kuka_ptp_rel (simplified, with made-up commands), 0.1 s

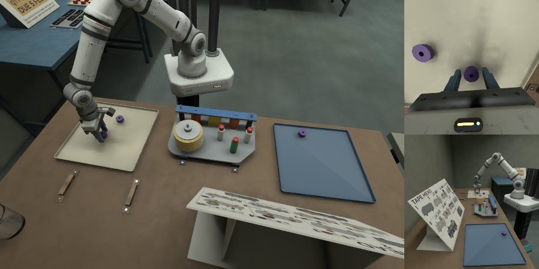R joints 56 40 100 0 40 -135, 367 -462 26, 0 0 -100, 98 -19 0, 49. Torso joints 585. Base. Camera 980 -186 721, -59 16 -79, 24 97 2

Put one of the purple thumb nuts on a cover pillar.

GRIP(9.3)
